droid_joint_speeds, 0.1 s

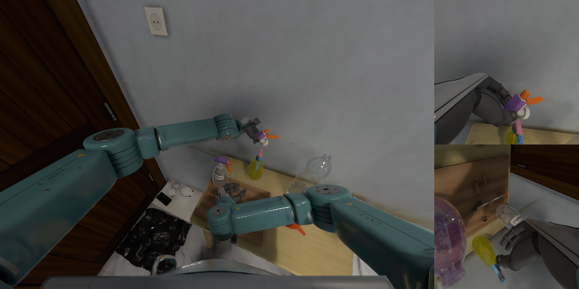R joints 48 13 -102 102 -9 -105 12, 388 -95 183, 53 -78 -35, 64 63 -44, 19, tips 15 29 124, 24 64 125, 6 63 125. L joints 74 3 -88 71 39 -39 102, 550 -166 333, 0 -69 -72, -100 0 1, 17, tips 14 -27 125, 22 -59 125, 5 -60 126. Torso joints 485. Base. Head 0 46. Camera 104 0 743, 70 0 -72, 0 -100 0

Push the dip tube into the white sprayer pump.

[-0.29, -0.19, 0.48, -0.45, -0.06, 0.12, 0.76, 0.83, 0.000, 0.010, 0.002, 0.000, 0.000, 0.000, 0.000, 0.000, 0.000, 0.00, 0.00, 0.00, 0.00, 0.01, 0.01, 0.00, 0.98, 0.000, 0.000, 0.000, 0.000, 0.000, 0.000, 0.000, 0.000, 0.000, 0.000, 0.000, 0.000, 0.00, 0.00, 0.00]
